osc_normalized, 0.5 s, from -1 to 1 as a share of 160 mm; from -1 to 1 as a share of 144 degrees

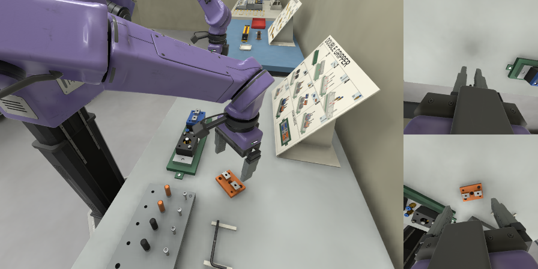R 572 -97 102, -1 0 -100, 74 -67 0, 92. L 428 341 122, 0 0 -100, 0 -100 0, 21. Base. Camera 580 -408 471, -20 71 -68, 96 27 0

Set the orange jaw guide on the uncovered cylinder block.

[0.002, -0.004, -0.226, 0.000, 0.000, 0.001, -0.96, 0.000, 0.000, 0.000, 0.000, 0.000, 0.000, 0.56, 0.000, 0.000, 0.000]
